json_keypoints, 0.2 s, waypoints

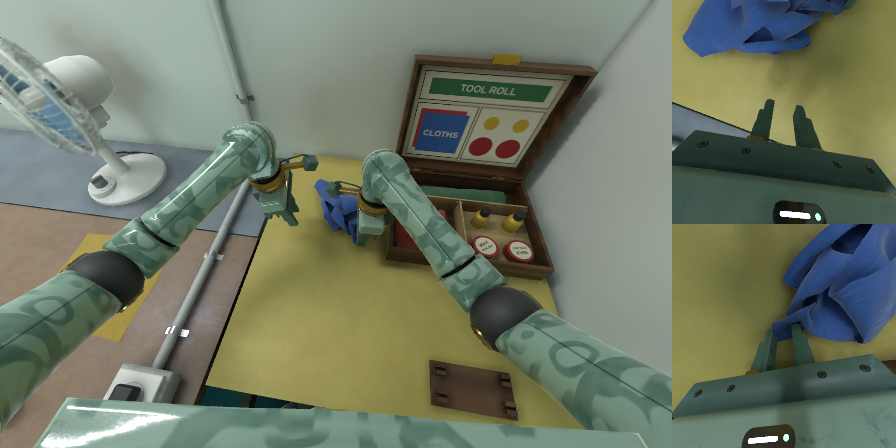R 501 -39 794, 0 12 -99, 100 -1 0, 22. L 524 123 839, 8 -21 -97, -99 -8 -6, 28. Base. Head 3 54. Camera 152 4 1329, 58 3 -81, 5 -100 0
{"right": {"points": [500.3, -53.3, 913.3, 479.6, -38.6, 794.1, 522.0, -39.0, 794.2]}, "left": {"points": [514.3, 147.8, 955.5, 499.8, 120.9, 837.0, 547.6, 124.7, 840.0]}, "base": [0.0, 0.0, 0.000], "head": [0.051, 0.949]}

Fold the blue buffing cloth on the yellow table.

{"right": {"points": [499.1, -53.1, 909.9, 482.6, -38.0, 790.7, 518.1, -38.7, 791.0]}, "left": {"points": [515.0, 148.2, 954.4, 500.1, 121.2, 835.9, 548.4, 125.2, 838.9]}, "base": [0.1, 0.0, 0.000], "head": [0.053, 0.949]}
